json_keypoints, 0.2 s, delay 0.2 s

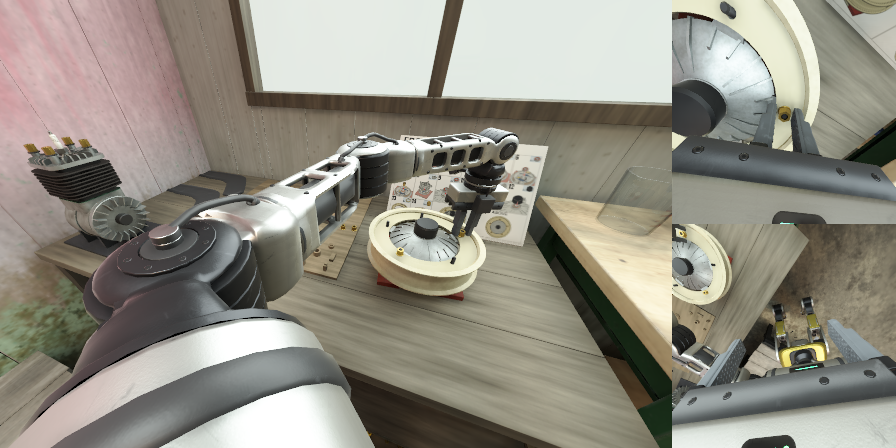R 340 25 488, 0 0 -100, 0 -100 0, 110. L 592 311 114, 0 0 -100, 87 -49 1, 21. Base. Head 60 35. Camera 85 76 450, 42 71 -57, 86 -51 0
{"right": {"points": [340.4, 24.9, 607.9, 340.5, 90.0, 488.0, 340.5, -40.0, 487.9]}, "left": {"points": [592.0, 311.8, 234.3, 610.3, 301.3, 114.4, 574.6, 321.4, 114.2]}, "base": [0.0, 0.0, 0.000], "head": [1.040, 0.602]}

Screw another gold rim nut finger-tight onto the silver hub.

{"right": {"points": [340.4, 24.9, 608.0, 340.5, 90.0, 488.1, 340.5, -40.0, 488.0]}, "left": {"points": [591.8, 311.9, 234.3, 600.7, 306.0, 114.4, 583.8, 316.8, 114.3]}, "head": [1.038, 0.601]}
